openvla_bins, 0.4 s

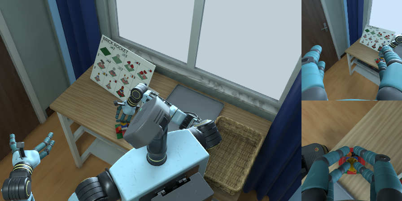R -160 98 1686, -47 64 60, -22 -75 63, 6, tips 19 -11 131, 19 11 131, -19 11 131, -19 -11 131. L -423 142 1128, -10 -56 82, 99 -3 10, 112, tips 19 66 131, 19 -66 131, -19 -66 131, -19 66 131. Base. Camera 1467, 0 -64 -76

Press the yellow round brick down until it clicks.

129 125 125 128 128 128 14 128 128 128 128 128 128 128 128 128 128 128 128 128 128 128 128 128 128 255 128 128 128 128 128 128 128 128 128 128 128 128 128 128 128
